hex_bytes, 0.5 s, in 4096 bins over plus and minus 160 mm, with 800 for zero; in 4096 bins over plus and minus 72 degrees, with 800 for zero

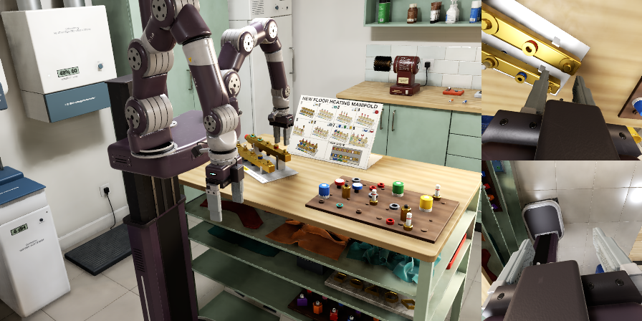R -63 490 931, 0 100 0, -49 0 -87, 94. L 143 609 1736, 0 100 1, 73 1 -68, 40. Base. Camera 759, -2 37 93, 100 6 0

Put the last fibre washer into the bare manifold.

8088058038008008000005ECD9D8A18027FB9FE941800800800
